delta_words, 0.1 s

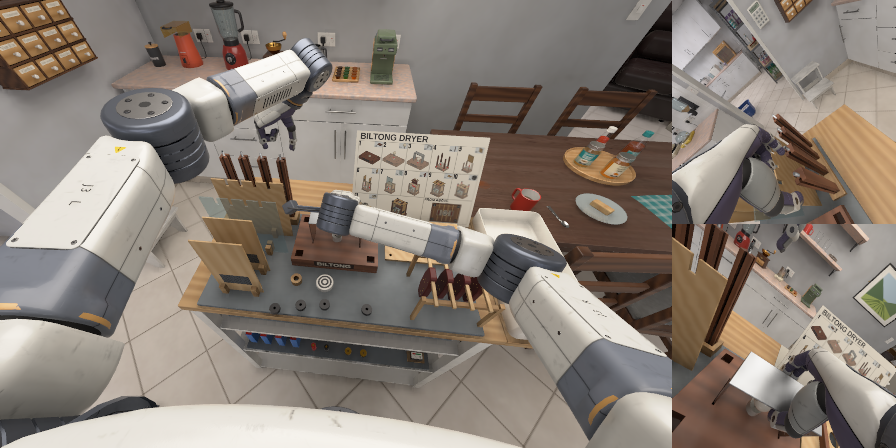R 3 528 467, 0 98 18, 14 -18 97, 39, tips 15 19 124, 24 75 126, 6 70 125, -10 41 58, -22 41 52. L -155 375 596, 0 100 -1, 99 0 -11, 38, tips 15 -10 125, 15 -83 126, 6 -43 74, -10 -40 66, -22 -39 60. Base. Head 6 50. Camera 692, 0 76 65, 100 0 0

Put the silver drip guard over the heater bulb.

R left 1 down 1 near 1 close 15t500505499i499495499m500498499r500500500l501499501 L right 0 open 1t501501500i500499500m500500500r500500499l500500500 B500500500
